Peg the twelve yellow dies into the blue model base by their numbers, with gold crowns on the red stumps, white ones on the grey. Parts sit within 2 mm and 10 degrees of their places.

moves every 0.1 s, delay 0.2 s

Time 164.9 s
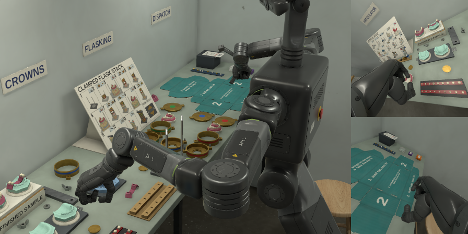C525 R571702774478597513549499587027t516518606i516576608m506543575r490540566l478539560e634633707 L447688511501600500600499498004t517467606i518439608m506457574r490460566l478461560e525635454

B518444503
L500499502500500500500 B518442503
B518442503
B517447503
B516452503
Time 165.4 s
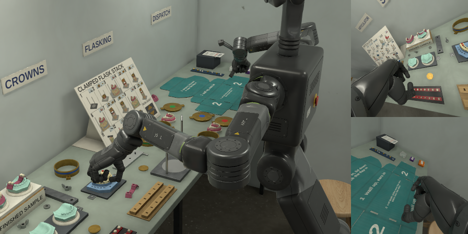C525 R573703801477597512548500588027t516518606i516576608m506543575r490540566l478539560e637633733 L452687538501600499600499498004t517467606i518439608m506457574r490460566l478461560e530635480

B513462502
B509474501
B504487501
B504493501
B511490501
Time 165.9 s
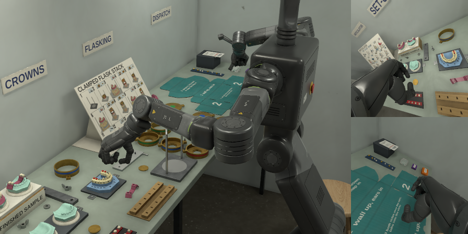C525 R575704825477597512547500588027t516518606i516576608m506543575r490540566l478539560e639633757 L455687560501600499600499499004t517467606i518439608m506457574r490460566l478461560e535635502

R500498498 B522479500
B533468501
B540460501
B545456502
B546455502
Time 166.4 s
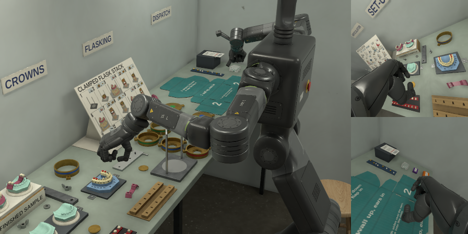C525 R571701832477596513547499588027t516518606i516576608m506543575r490540566l478539560e634633768 L452688567500600501600500500004t517467606i518439608m506457574r490460566l478461560e531635513

B543458502
B538463502
B531470501
B522479501
B512488500
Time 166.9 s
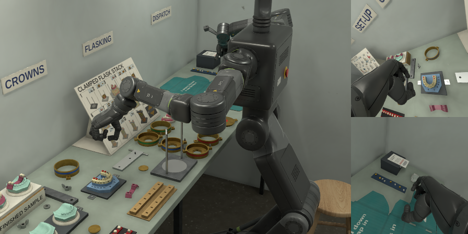C525 R558703864477597512546500589027t516518606i516576608m506543575r490540566l478539560e623633798 L441687599501600499600499500004t517467606i518439608m506457574r490460566l478461560e522635542

hold
hold
hold
hold
hold
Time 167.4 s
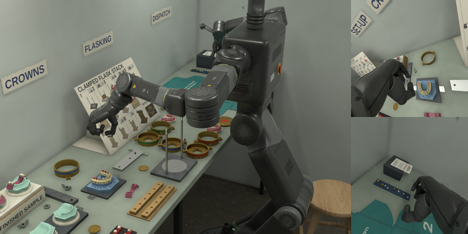C525 R555703872477597512546500589027t516518606i516576608m506543575r490540566l478539560e621633805 L439687606501600500600499500004t517467606i518439608m506457574r490460566l478461560e519635550

hold
hold
hold
hold
R498500503
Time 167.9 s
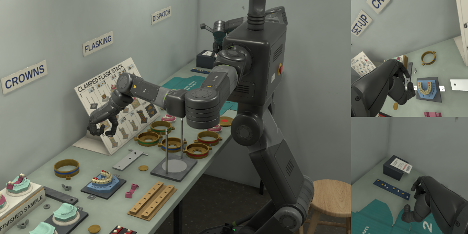C525 R555703872477597512546500589027t516518606i516576608m506543575r490540566l478539560e620633805 L439687606501600499600499500004t517467606i518439608m506457574r490460566l478461560e519635550

R495503509
R491507520
R488511529
R484517538
R482524541
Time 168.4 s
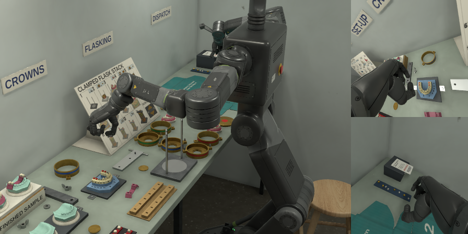C525 R554704875477597512546500589027t516518606i516576608m506543575r490540566l478539560e617634807 L439687606501600500600499500004t517467606i518439608m506457574r490460566l478461560e519635550

R484533536501499500500
R489538525
R495534513
R498526505
R500516501
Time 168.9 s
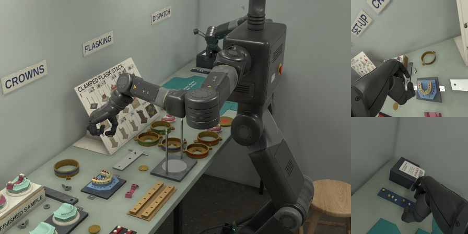C525 R547717892477597512545500589027t516518606i516576608m506543575r490540566l478539560e595640810 L439687606501600500600499500004t517467606i518439608m506457574r490460566l478461560e519635550

R501508499
hold
hold
R500499500
hold
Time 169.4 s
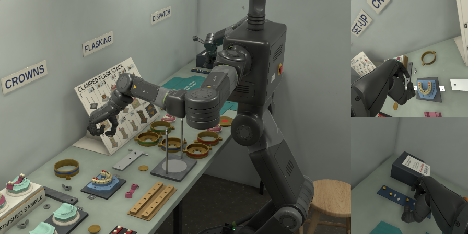C525 R546725893477597512545500589027t516518606i516576608m506543575r490540566l478539560e590644809 L439687606501600500600499500004t517467606i518439608m506457574r490460566l478461560e519635550

hold
hold
hold
R501499500
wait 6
R501506500
R502513500499501500500
R501521500
R499523500
R500519500
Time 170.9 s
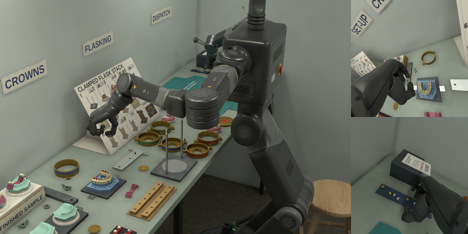C525 R547729893477597512546500589027t516518606i516576608m506543575r490540566l478539560e589646809 L439687606501600500600499500004t517467606i518439608m506457574r490460566l478461560e519635550

R500511500
hold
R500500499
hold
Rt500504500i500495500
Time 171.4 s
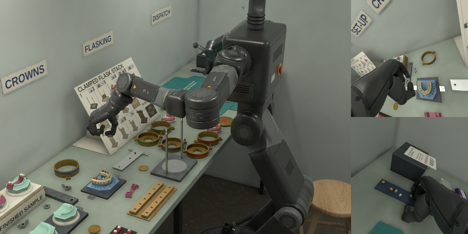C525 R547736894477597511546500589027t516518606i516576608m506543575r490540566l478539560e585651808 L439687606501600500600499500004t517467606i518439608m506457574r490460566l478461560e519635550

hold
Ri501495500
Rt501503500i501495500
Ri501495500
Ri500495500
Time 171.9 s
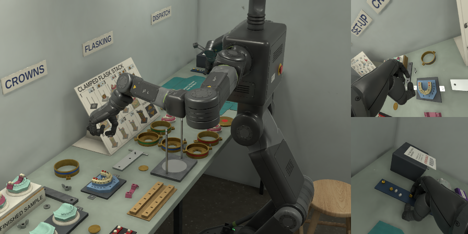C525 R547735893477597511546500589021t516522606i517571608m506543575r490540566l478539560e585651808 L439687606501600500600499500004t517467606i518439608m506457574r490460566l478461560e519635550

Rt500499500i500499500
Rt499502499i500497498m500500498r500501499l501500499
Rt500505498i501495497m500500497r500500497l501500497
Ri501495498m500500497
Rt500506499i501494498m500500497r500500497
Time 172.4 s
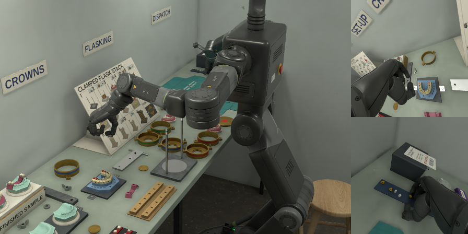C525 R547735893477597512546500589019t517522606i517569608m506544574r490540565l479539559e585651808 L439687606501600500600499500004t517467606i518439608m506457574r490460566l478461560e519635550

Ri501493498m500500497r500500497l501500497
Rm500500497
Rt500505498m500500497r500500497
Rm500500497r500500497l500500498
hold
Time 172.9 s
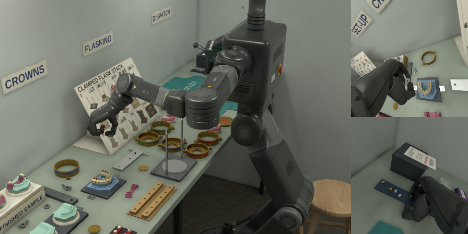C525 R547735893477597511546500589018t517523607i517569608m506544569r490540561l479539555e585651808 L439687606501600500600499500004t517467606i518439608m506457574r490460566l478461560e519635550

R500496500m500500497r500501498l500500498
R500493500
R501489499
R500488498m500501498r499501499l500501499
R500490499
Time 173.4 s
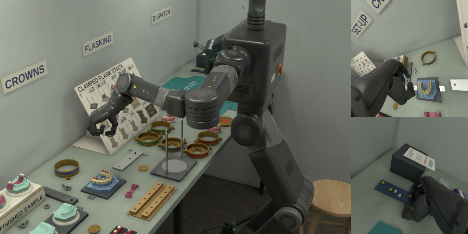C525 R547734893477597512546500589018t517523607i517569608m506544565r491540558l479539552e586650808 L439687606501600500600499500004t517467606i518439608m506457574r490460566l478461560e519635550

hold
Rr500501499l500501499
hold
hold
Rr500502499l500501500
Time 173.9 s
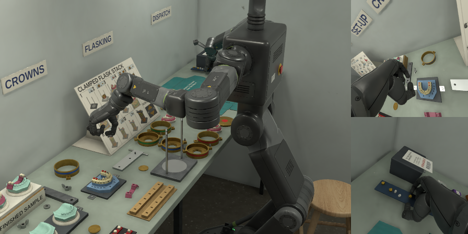C525 R547731893477597512546500589019t517523607i517569608m506545563r490542557l478541551e588648809 L439687606501600500600499500004t517467606i518439608m506457574r490460566l478461560e519635550

hold
hold
R500495500
R500490499
R501480498501500501500
R503474494
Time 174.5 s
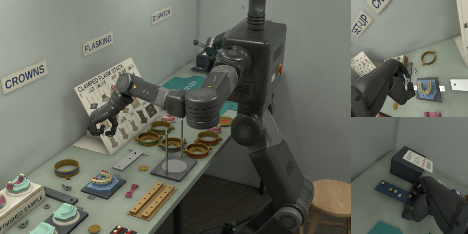C525 R547731893477597511546500589019t517523607i517569608m506545563r490544556l478542551e588648809 L439687606501600500600499500004t517467606i518439608m506457574r490460566l478461560e519635550

R508474482501500502500
R511480468501501502500
R514488459502501503500
R513495459
R511499466501500502500
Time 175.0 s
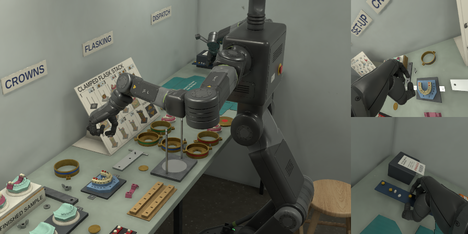C525 R550721887475596513547500589019t517523607i517569608m506545563r490544556l478542551e601640809 L439687606501600500600499500004t517467606i518439608m506457574r490460566l478461560e519635550

R507500475
R504500484
R503500491
R501500496
hold
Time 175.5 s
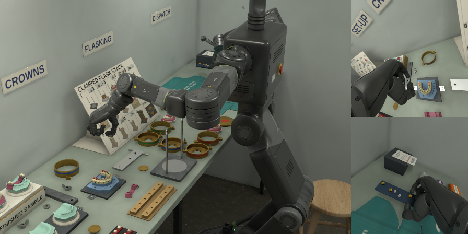C525 R554720872473595516547499588019t517523607i517569608m506545563r490544556l478542551e615636807 L439687606501600500600499500004t517467606i518439608m506457574r490460566l478461560e519635550

hold
hold
hold
B498502500
B492508499
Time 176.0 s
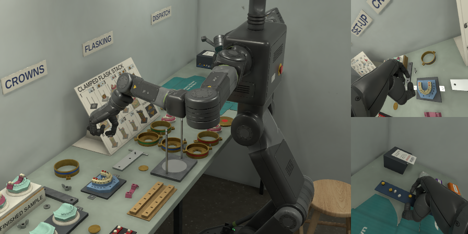C525 R555720871473595515547500588019t517523607i517569608m506545563r490544556l478542551e615636807 L439687606501600500600499500004t517467606i518439608m506457574r490460566l478461560e519635550

B482516498
B473525497
B464532497
B457539496
B453543495
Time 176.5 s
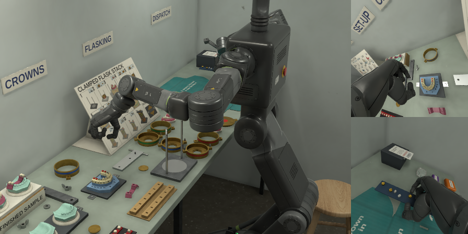C525 R559721862473595515547500588019t517523607i517569608m506545563r490544556l478542551e619636799 L442687598501600499600499500004t517467606i518439608m506457574r490460566l478461560e522635542

B451545495
B450546495
B452544495
B455542495
B460537496
